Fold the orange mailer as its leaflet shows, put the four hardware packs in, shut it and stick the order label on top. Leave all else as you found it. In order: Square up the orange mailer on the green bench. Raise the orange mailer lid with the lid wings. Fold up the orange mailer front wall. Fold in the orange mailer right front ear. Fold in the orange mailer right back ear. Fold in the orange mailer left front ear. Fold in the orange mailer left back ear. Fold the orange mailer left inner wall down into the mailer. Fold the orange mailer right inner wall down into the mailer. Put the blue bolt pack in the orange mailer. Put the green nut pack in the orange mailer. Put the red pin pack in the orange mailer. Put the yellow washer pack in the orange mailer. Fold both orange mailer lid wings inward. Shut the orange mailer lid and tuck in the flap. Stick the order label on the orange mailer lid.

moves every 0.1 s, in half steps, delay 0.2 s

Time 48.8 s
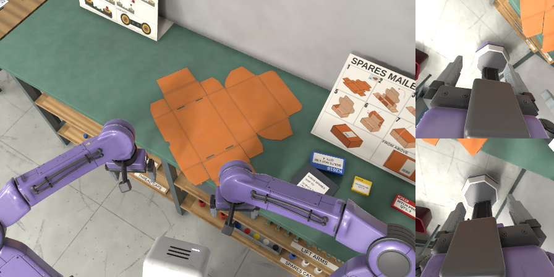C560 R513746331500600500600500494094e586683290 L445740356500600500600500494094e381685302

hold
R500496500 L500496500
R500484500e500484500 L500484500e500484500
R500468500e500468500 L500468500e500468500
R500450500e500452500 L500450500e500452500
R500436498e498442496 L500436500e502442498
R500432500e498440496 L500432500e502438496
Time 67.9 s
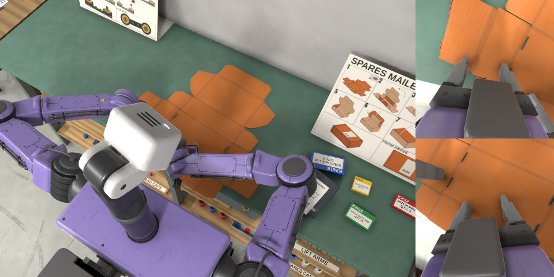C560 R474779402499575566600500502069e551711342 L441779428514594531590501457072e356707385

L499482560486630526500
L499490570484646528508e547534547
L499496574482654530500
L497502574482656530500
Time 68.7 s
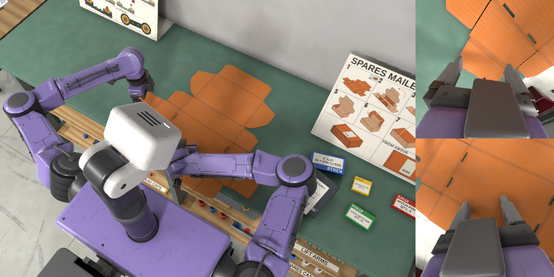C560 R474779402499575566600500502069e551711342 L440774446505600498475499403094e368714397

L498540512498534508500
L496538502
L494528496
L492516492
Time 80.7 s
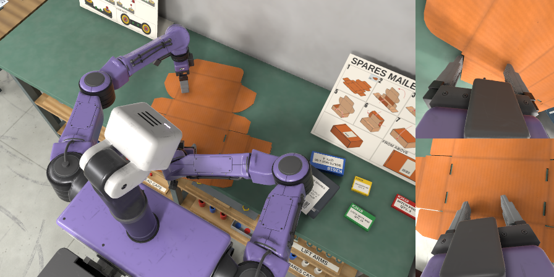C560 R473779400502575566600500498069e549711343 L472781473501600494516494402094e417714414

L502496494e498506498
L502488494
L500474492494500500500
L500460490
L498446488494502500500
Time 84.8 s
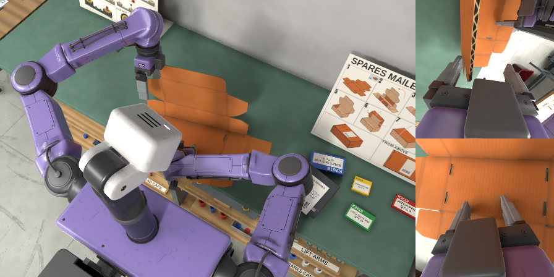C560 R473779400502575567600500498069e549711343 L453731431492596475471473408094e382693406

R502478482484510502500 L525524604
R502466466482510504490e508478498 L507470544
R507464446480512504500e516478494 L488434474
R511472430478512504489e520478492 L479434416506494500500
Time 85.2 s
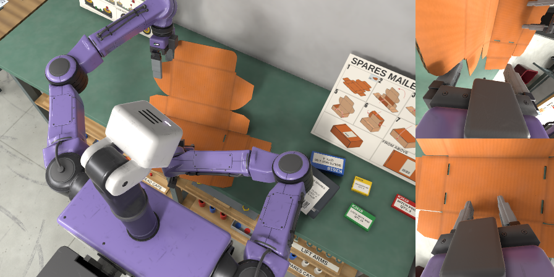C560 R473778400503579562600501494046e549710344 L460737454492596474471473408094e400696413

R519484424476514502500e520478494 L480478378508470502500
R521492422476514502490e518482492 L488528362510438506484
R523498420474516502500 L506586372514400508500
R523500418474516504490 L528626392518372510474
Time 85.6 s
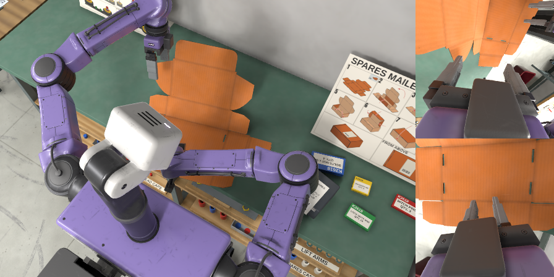C560 R475773389505585552599502488025e551706343 L457729443494597477478477405094e394691410

R523500418474516504500 L547654415522358512500
R523502420476514504493e522486488 L555664431522354512487e490534500
R521508426476514502500e520492488 L551662445522358510500e510534510
R517518436478512502494 L541656455520368508500
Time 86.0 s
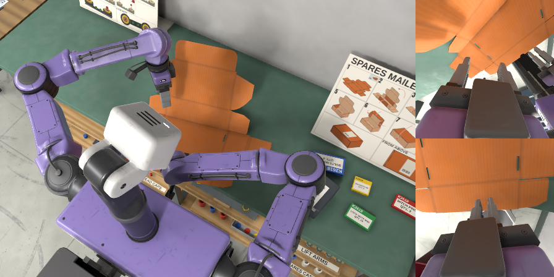C560 R479773376507591540598502479006e555703341 L461747426500599486542487410051e382695406

R511530454480512502500 L528642470518392506500
R508538474484510502500 L516626482512420504500
R504532488488506502500 L508594492508452502500
L504566496
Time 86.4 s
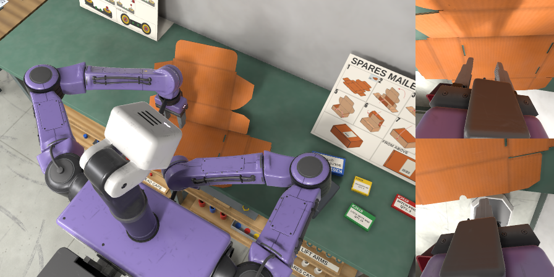C560 R481776367508596529596501473000e558703339 L467771420500600497590499456050e385700408

L502542498
L500530498
hold
R500502502
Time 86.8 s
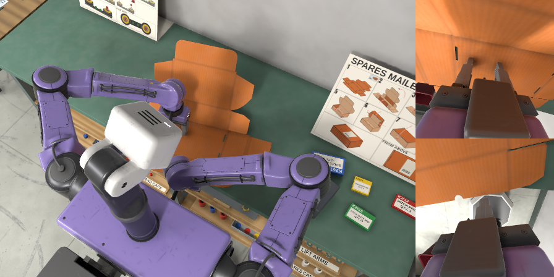C560 R482779366507597525596500471000e558705339 L468781419500600500595500470050e388703410

hold
hold
hold
hold
hold
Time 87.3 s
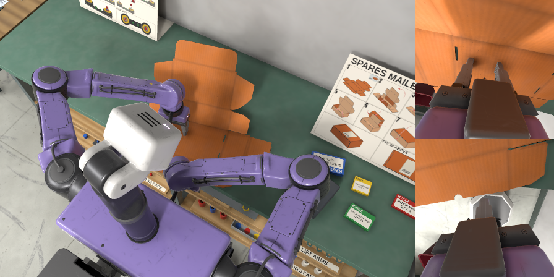C560 R481779366507597525596500471000e558705339 L468781419500600500595500470050e388703410

R502500504
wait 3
R502520506
R502536508e500526500
R504538514e498530500 Le500514500
R506524520e502524498
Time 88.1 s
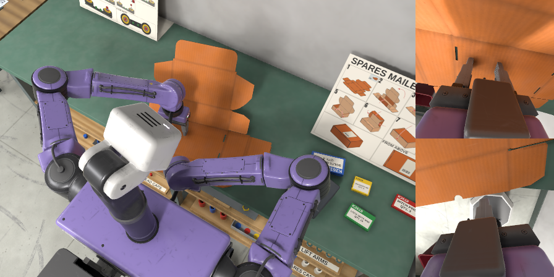C560 R481779366507597525596500471000e558705339 L468781419500600500595500470050e388703410

R506500520
R506484518
R506470518
R504460518
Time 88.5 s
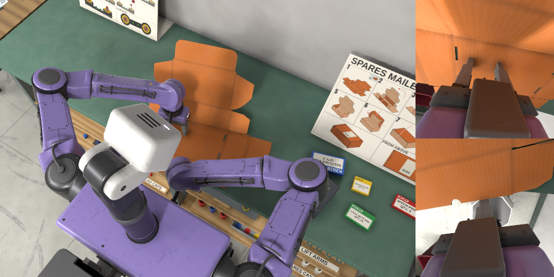C560 R482783368507597524596500471000e558709339 L468781419500600501596500471050e388704410

R504450522 L498520498
R506444530e506470496
R511442540e504472496
R515444552e508478494
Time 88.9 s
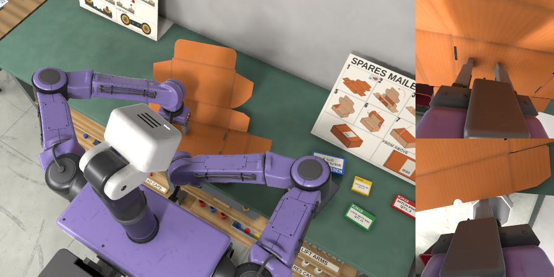C560 R483779369507597524596500471000e558705339 L468781419500600501596500471050e388704410

R519452564e504482496
R523460576e506492496
R527474584
R527488588
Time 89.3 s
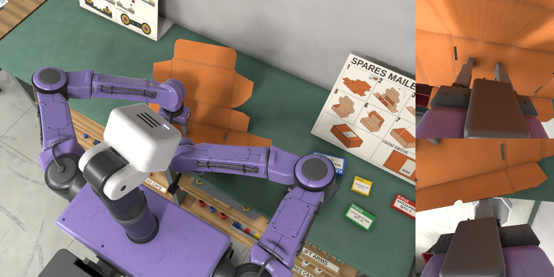C560 R484770375507597524596500471000e559701338 L468781419500600501596500471050e388704410

R527504588e492520506
R525514582e492524506
R523520572e492526506
R519524560e490522508
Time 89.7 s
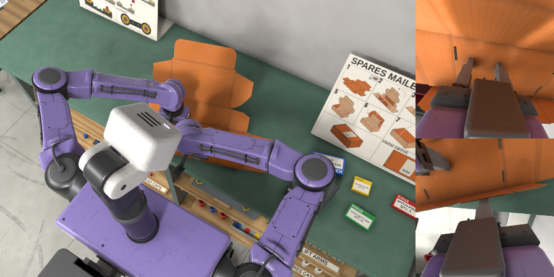C560 R488767387507597524596500471000e559701338 L468781419500600501596500471050e388703410

R515526546e492520504
R510522534e496518502
R506516522
hold
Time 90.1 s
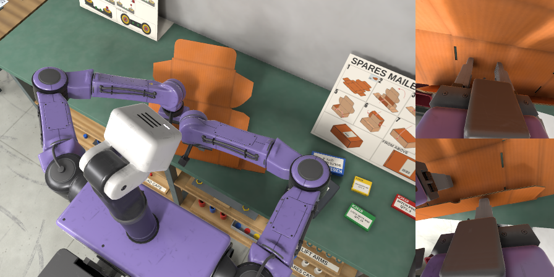C560 R491771397507597524596500471000e557705339 L468781419500600501596500471050e388704410

hold
hold
hold
hold
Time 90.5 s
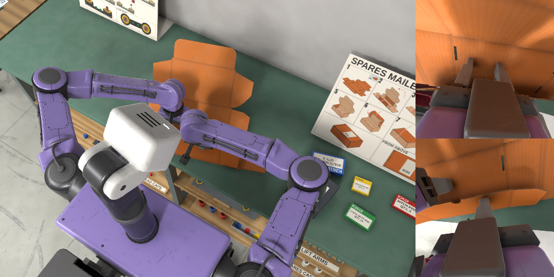C560 R491772398507597524596500471000e557707340 L468781419500600501596500471050e388703410

hold
hold
hold
hold
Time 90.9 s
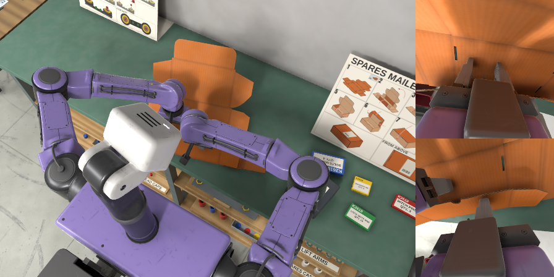C560 R491772398507597524596500471000e557707340 L468781419500600501596500471050e388703410

R498488488500498500500
R494474468500494500500
R485468440e520474488
R479474418e518472488
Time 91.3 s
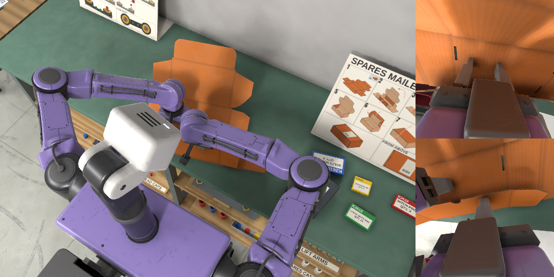C560 R491771398507597525596500471000e557707339 L468781419500600501596500471050e388703410

R475490408e514480490
R479508406500500502500e516486488
R501518412498498514500e549516463
R529522420494496530500e589540425
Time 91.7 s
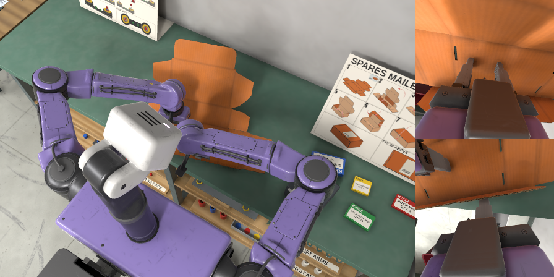C560 R489767387506597525596501473000e560702338 L468781419500600501596500471050e388703410

R569524435493494548500e628574368
R599526449491492560500e640584320
R619526462489492566500e625580292
R624528474491492568500e589566297
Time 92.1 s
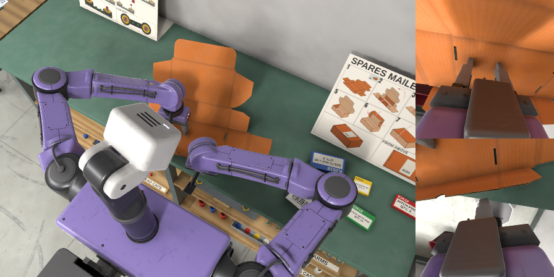C560 R493770373490597523596516475000e571707329 L468781419500600501596500471050e388704410

R608532496493492564500e552556339
R584538515495494554500
R552532521497496538500
hold
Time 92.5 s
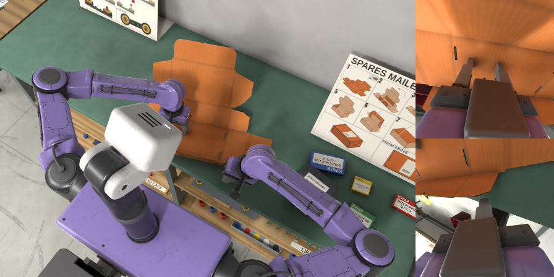C560 R511775369455588517585548478000e588719298 L468781419500600501596500471050e388704410

hold
hold
hold
hold
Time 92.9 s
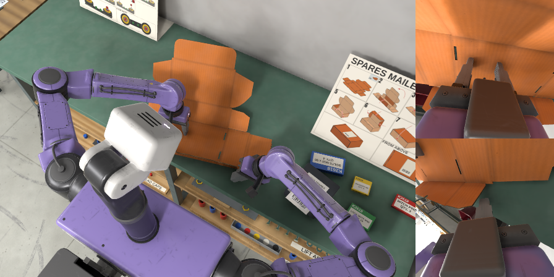C560 R515778372444582515579558478000e588723292 L468781419500600501596500471050e388704410

hold
hold
R498502502
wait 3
R509492536498500496500
R517482570498500492500
R515476590498500490500e481488576
R503478586496500486500e475486582
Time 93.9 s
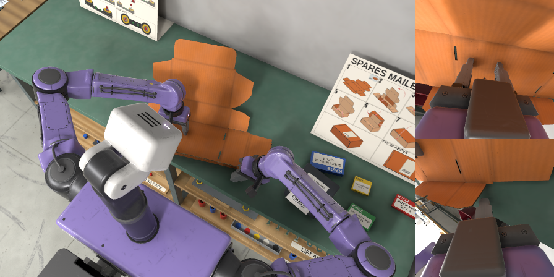C560 R515778372445582515579557478000e588723292 L468781419500600501596500471050e388704410

R485480574494500478500e469480588
R473484566492500468500
R459486561489500458500
R451490553487500452500
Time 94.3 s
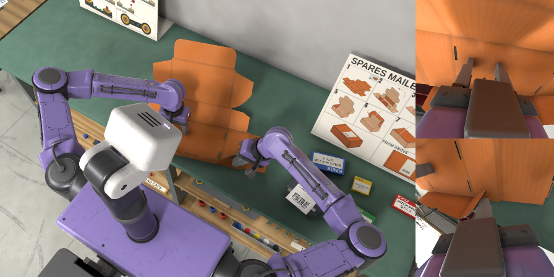C560 R517775384449585514582553477000e585720305 L468781419500600501596500471050e388703410

R445490541487500448500e422438615
R442492527487500450500e415444603
R442492515489500454500
R444494507491500460500
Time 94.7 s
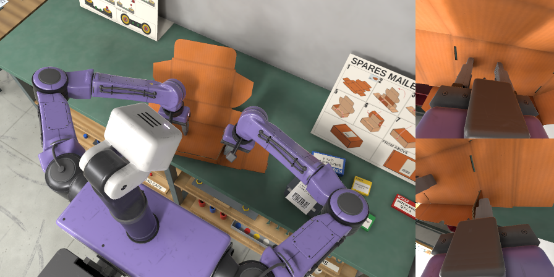C560 R510772393472596507592529475000e575712323 L468781419500600501596500471050e388704410

R446498499494500470500
R452500493494500480500
R462502491496502488500
R476504492
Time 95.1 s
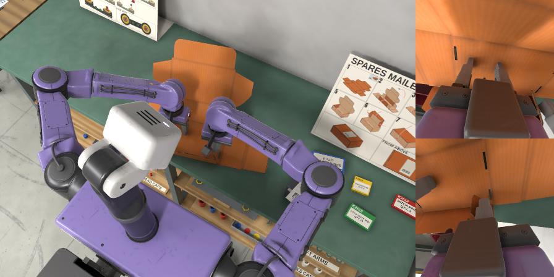C560 R501771395495600502596505474000e563704336 L468781419500600501596500471050e388703410

R500502502500500500500
R524500512502500508500e522514486
R550500515504500520500e555528461
R566504509508500534500e581548435
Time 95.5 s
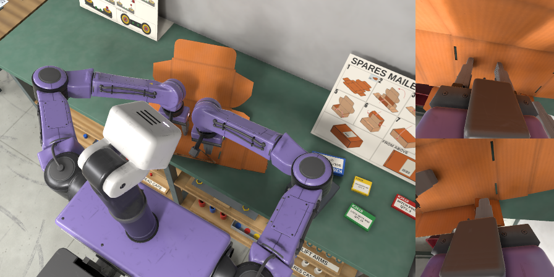C560 R496771393500600500596500473000e558702339 L468781419500600501596500471050e388703410

R574508497513500548500e603560405
R578510487515500556500e604566387
R586512493513500544500e581556401
R592508513e551536429
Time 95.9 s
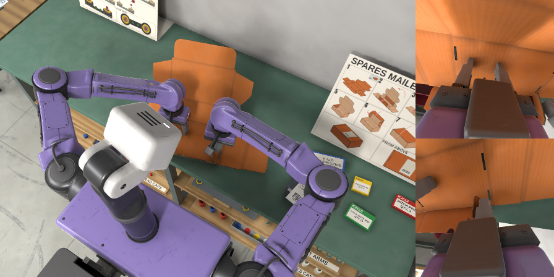C560 R504771395486599504595515474000e568707331 L468781419500600500596500471050e388703410

R601502553e514518478
R607498589e484508520
R604506619e459508551
R592518633e433514577
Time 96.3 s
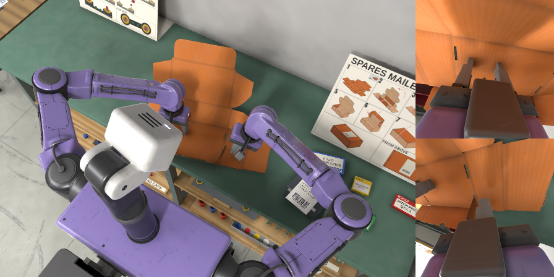C560 R518773395467594509591534475000e579715318 L468781419500600501596500471050e388704410

R566530635500500506500
R540534627504500516500
R501532596510502534500
R471524556515502544500
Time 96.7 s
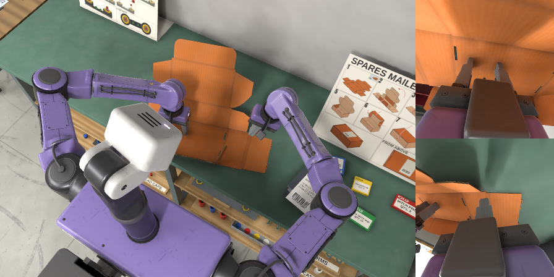C560 R533774414466594509590535475000e570716328 L468781419500600501596500471050e388704410

R458506505513502536500
R458486465506500518500e547520455
R459470447500500500500
R453464447496500490500
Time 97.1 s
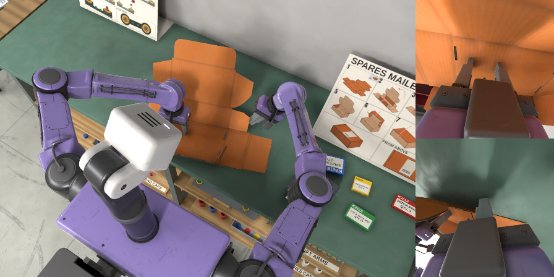C560 R532778425449585513582553477000e561722335 L468781419500600501596500471050e388704410

R447464459494500480500
R442468469492500470500
R438474481487500460500e478450532
R434480491485500452500
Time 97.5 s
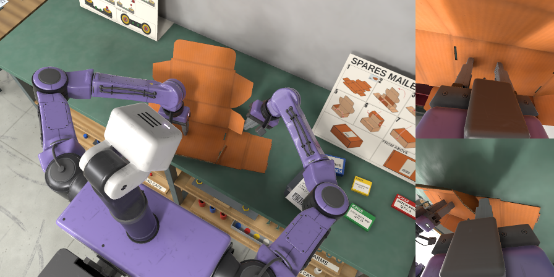C560 R526773417451586514583551477000e569720328 L468781419500600501596500471050e388703410

R434486503485500448500
R438492515485500450500
R444496523487500454500
R450500529489500462500
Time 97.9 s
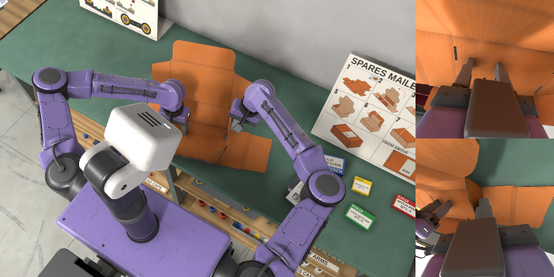C560 R515769414472596507592529474000e564712334 L468781419500600501596500471050e388703410

R456502533492500470500
R462506533494500478500
R470510528
R480512524e452514517
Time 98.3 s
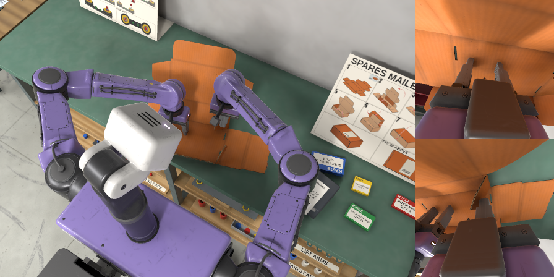C560 R507769418494600501596506473000e549705344 L468781419500600501596500471050e388703410

hold
R496506510
hold
hold
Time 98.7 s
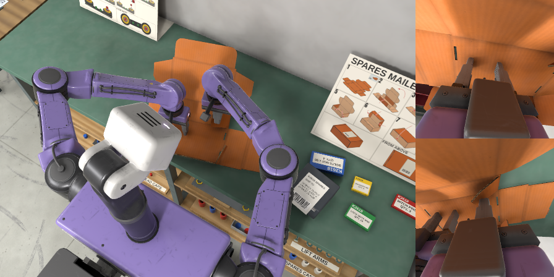C560 R504770421500600499596500473000e540706347 L468781419500600501596500471050e388703410

hold
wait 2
R500504504
hold
hold
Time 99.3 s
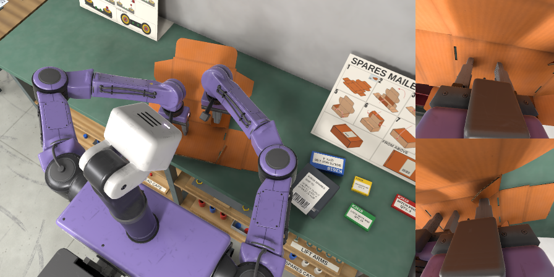C560 R503770422500600500596500473000e539707347 L468781419500600501596500471050e388703410

hold
hold
R512496490500500502500
R524490476502500506500
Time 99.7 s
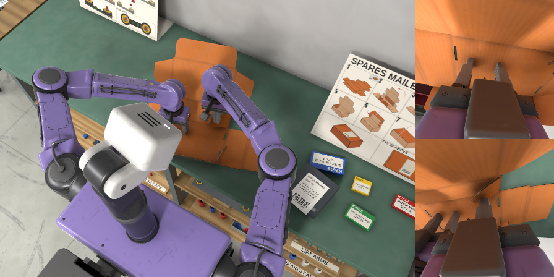C560 R503770422500600500596500473000e539707347 L468781419500600501596500471050e388703410

R542490465504500518500
R555494461508500532500
R568502467513500548500e629540428
R572504471515500556500 L494514498498502500485
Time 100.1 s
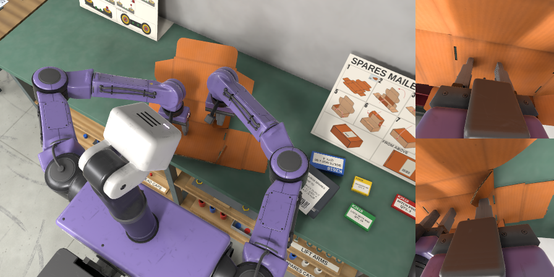C560 R506769419497600501596503473000e546706345 L468781419500600501596500471050e388703410

R557488457509500538500 L482488496498502498500
R527470440502500512500 L462462495496500494463
R484502510498500490500e478492518 L500502502500500500504
hold
